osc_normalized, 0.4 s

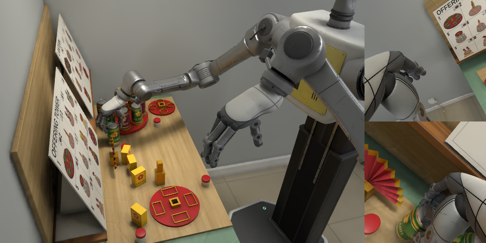R 670 -471 101, 0 -1 -100, 100 -8 0, 46, tips 13 19 134, 26 81 135, 6 81 135, -11 43 65. L 573 239 515, 0 0 -100, -100 0 0, 104, tips 9 10 133, 25 -112 135, 7 -113 135, -11 -113 131. Base. Camera 907 649 948, -37 -72 -59, -90 43 4

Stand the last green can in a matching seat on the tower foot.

[-0.137, -0.017, 0.418, 0.000, -0.001, -0.054, 0.40, 0.000, 0.000, 0.000, 0.000, 0.000, 0.000, 0.000, 0.000, 0.000, 0.000, 0.007, -0.015, 0.000, 0.000, 0.000, 0.000, 0.000, 0.000, -1.00, 0.000, 0.000, 0.000, 0.000, 0.000, 0.000, 0.000, 0.000, 0.000, 0.000, 0.000, 0.000, 0.000, 0.000, 0.000]
